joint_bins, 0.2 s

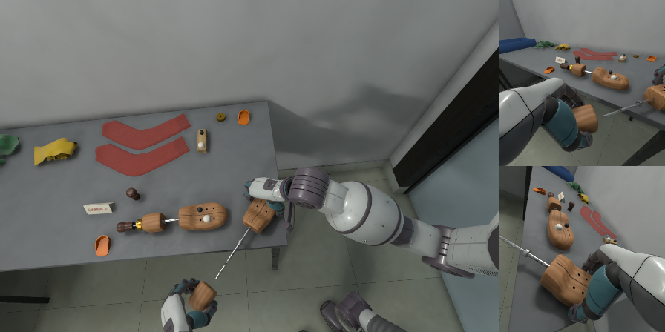R joints 19 17 -23 131 5 -84 16, 509 -76 28, 0 0 -100, 97 26 0, 77, tips 21 7 154, 29 105 155, 5 104 154. L joints 17 79 -43 138 -1 -39 109, 431 238 39, 9 -47 -88, -98 -19 0, 47, tips 22 -22 153, 34 -90 154, 9 -88 154. Torso joints 479. Base. Camera 282 110 813, 41 -27 -87, -67 -74 -8

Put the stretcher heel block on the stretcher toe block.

128 128 128 128 128 128 128 133 128 128 128 128 128 128 128 128 128 123 122 128 127 119 121 136 70 128 128 128 128 128 128 128 128 128 128 128 128 128
